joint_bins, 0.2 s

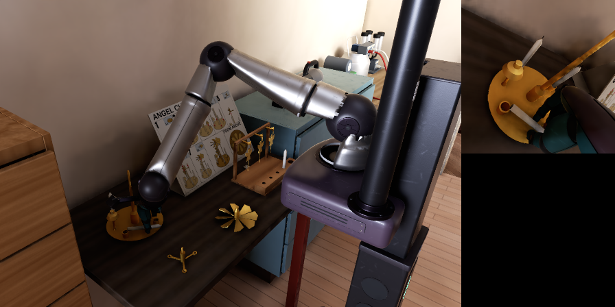R joints -15 75 39 90 77 -64 -42, 510 277 23, 0 0 -100, 88 -48 0, 6, tips 15 31 125, 16 60 126, 7 44 74, -10 40 66, -22 39 60. Torso joints 766. Base. Camera -196 796 740, 53 -69 -49, -79 -62 2

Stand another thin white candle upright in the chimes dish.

128 128 128 128 128 128 128 0 128 131 128 128 125 128 128 128 128 128 128 128 128 128 128 128 128 128 128
